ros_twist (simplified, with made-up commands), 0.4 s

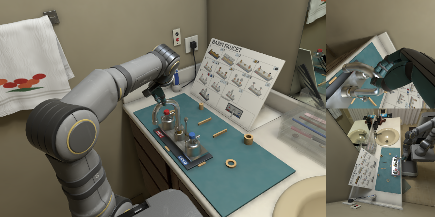R 310 -291 225, 0 -22 -98, 100 2 0, 13, tips 13 29 104, 19 54 105, 6 53 105. Base. Camera -302 -14 630, 77 -35 -54, -47 -87 -11

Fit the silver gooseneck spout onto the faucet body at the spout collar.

twist: {linear: {x: -0.001, y: -0.001, z: -0.025}, angular: {x: 0.00, y: 0.00, z: 0.00}}
gripper: {position: 0.000}
thumb: {thumb_x: 0.000, thumb_y: 0.000, thumb_z: 0.000}
index: {index_x: 0.000, index_y: 0.000, index_z: 0.000}
middle: {middle_x: 0.000, middle_y: 0.000, middle_z: 0.000}
cmd_vel: {linear: {x: 0.000, y: 0.000}, angular: {z: 0.000}}
